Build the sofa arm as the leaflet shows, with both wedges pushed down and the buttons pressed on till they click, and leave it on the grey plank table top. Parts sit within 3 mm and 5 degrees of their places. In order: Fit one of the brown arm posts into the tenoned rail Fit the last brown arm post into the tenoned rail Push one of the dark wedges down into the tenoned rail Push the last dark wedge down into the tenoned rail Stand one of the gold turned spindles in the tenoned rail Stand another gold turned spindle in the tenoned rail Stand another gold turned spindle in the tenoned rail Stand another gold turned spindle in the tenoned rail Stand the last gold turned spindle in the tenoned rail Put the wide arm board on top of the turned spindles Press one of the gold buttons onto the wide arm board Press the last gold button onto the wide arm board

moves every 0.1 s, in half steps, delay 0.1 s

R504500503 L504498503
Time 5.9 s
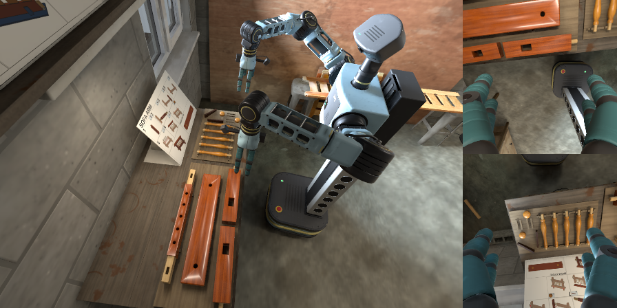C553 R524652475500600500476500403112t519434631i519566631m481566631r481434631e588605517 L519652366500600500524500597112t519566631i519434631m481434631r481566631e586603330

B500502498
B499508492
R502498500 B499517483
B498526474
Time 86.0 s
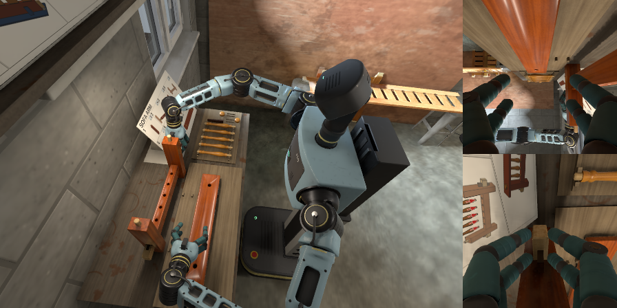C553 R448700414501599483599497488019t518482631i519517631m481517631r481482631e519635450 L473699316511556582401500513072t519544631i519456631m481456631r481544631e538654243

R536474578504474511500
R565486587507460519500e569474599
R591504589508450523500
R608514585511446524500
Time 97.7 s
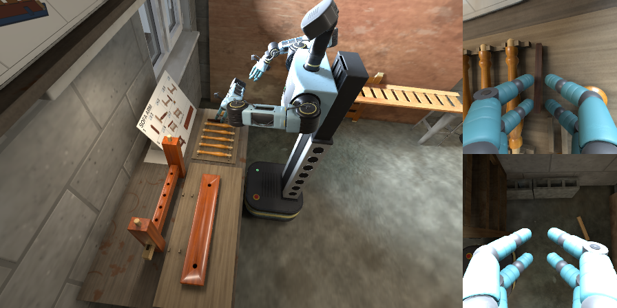C553 R548714578456589505512500599019t518482631i519518631m481517631r481483631e645639566 L494725488457588479517531593009t519512631i519486631m481486631r481514631e515658426

Lt500495500i500504500m500504500r500496500
Lt500495500i500504500m500504500r500496500
Lt500495500i500504500m500499500r500501500
Li500504500m500499500r500501500
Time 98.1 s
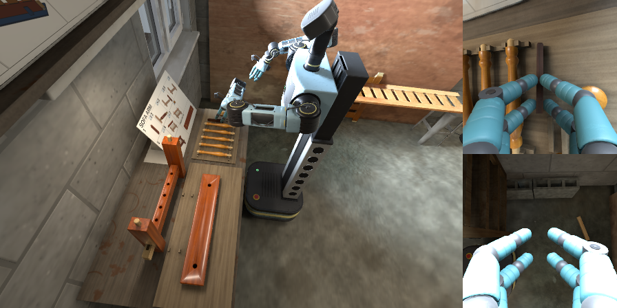C553 R548714578456589505512500599019t518482631i519518631m481517631r481483631e645639566 L494725488457588479517531593000t519506631i519491631m481488631r481511631e515658426

L501492497i500504500
L501478497t500499500i500503500m500501500r500499500
L501460497503500501500t500494497i500508496m500509496r500491496
L501442497t500487493i500518490m500520491r500480491
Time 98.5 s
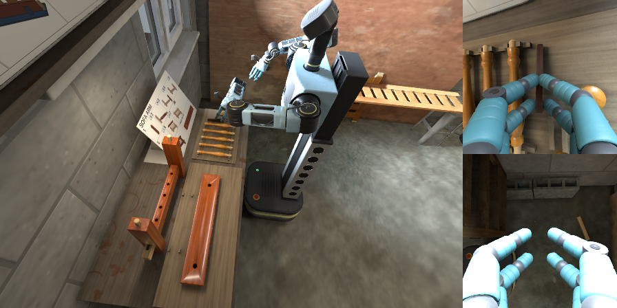C553 R548714578456589505512500599019t518482631i519518631m481517631r481483631e645639566 L494722488457588479517531594000t519505631i519492631m481488631r481511631e514656425

L501428497t500480488i500528482m500529483r500472483
L501422497t500480488i500529481m500529482r500471482
L501426497m500529482
L501432497
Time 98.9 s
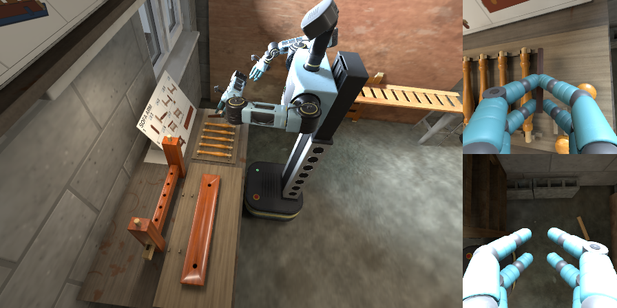C553 R548714578456589505512500599019t518482631i519518631m481517631r481483631e645639566 L494712488457588480517530594000t519503630i519493630m481490630r481509630e513652424

L502444499
L501456497
L501470497
L501482497
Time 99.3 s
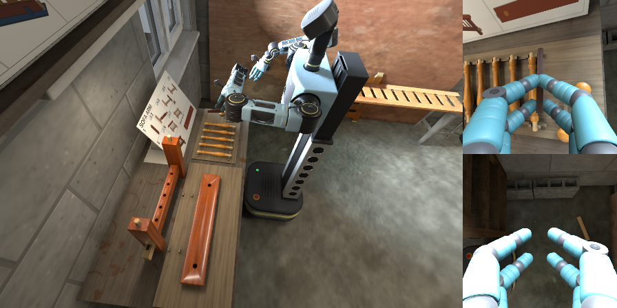C553 R548714578456589505512500599019t518482631i519518631m481517631r481483631e645639566 L494703488457588480517530594000t519503630i519493630m481491630r481509630e512647423

hold
hold
hold
hold
B500504500
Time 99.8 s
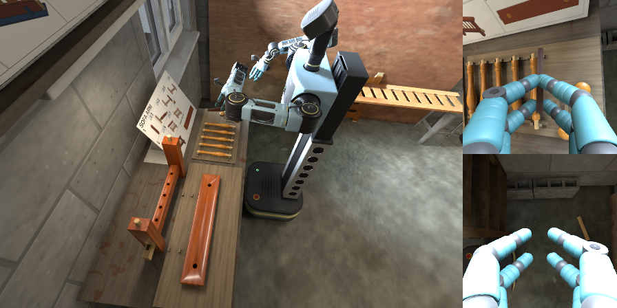C553 R548714578456589505512500599019t518482631i519518631m481517631r481483631e645639566 L494702488457588479517530594000t519503630i519493630m481491630r481509630e512647423

B500512500
B500521500
B500529500
B500537499
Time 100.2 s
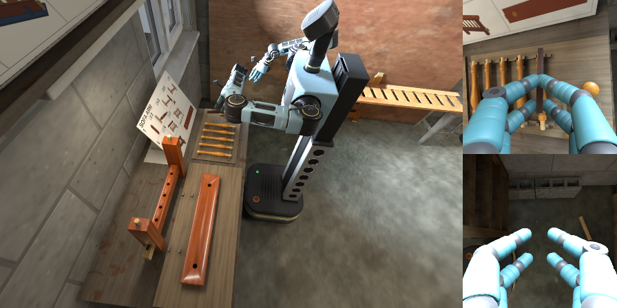C553 R547714571456589505512500599019t518482631i519518631m481517631r481483631e644639558 L493702481457588479517530594000t519503630i519493630m481491630r481509630e511647415

B500544499
B500550499
B500556500
B500562499
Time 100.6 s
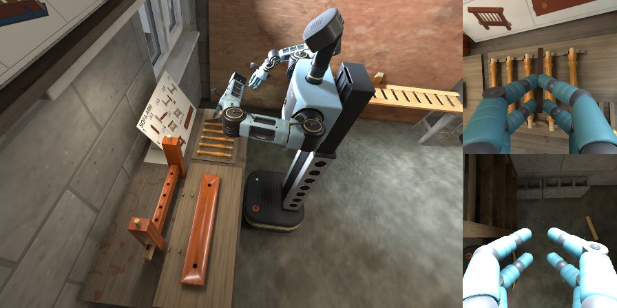C553 R545714550456589505512500599019t518482631i519518631m481517631r481483631e641639538 L491702460457588479517530594000t519503630i519493630m481491630r481509630e509647395

B500566499
B500569499
B500571500
B500572499
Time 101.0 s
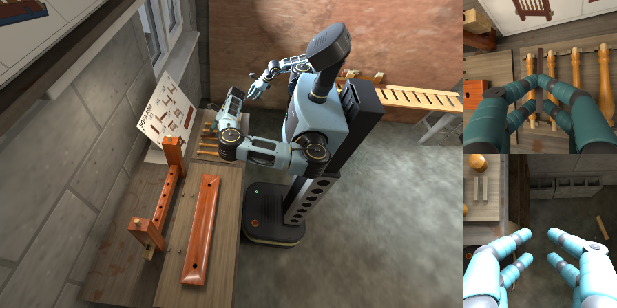C553 R542714521456589505512500599019t518482631i519518631m481517631r481483631e638639509 L487702431457588480517530594000t519503630i519493630m481491630r481509630e505647366

B500572499
B500571499
B500569499
B500567499
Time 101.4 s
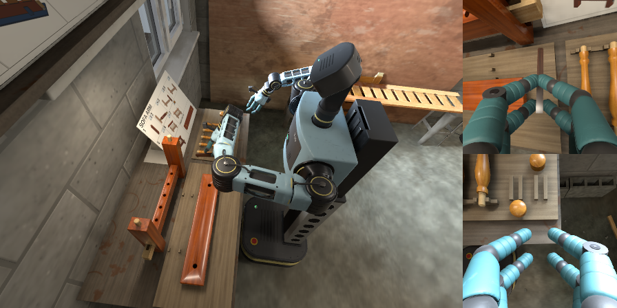C553 R539714491456589506513500599019t518482631i519518631m481517631r481483631e635639479 L484702402457588480518530594000t519503630i519493630m481491630r481509630e501647337

B500563500
B500557500
B500551499
B500545499
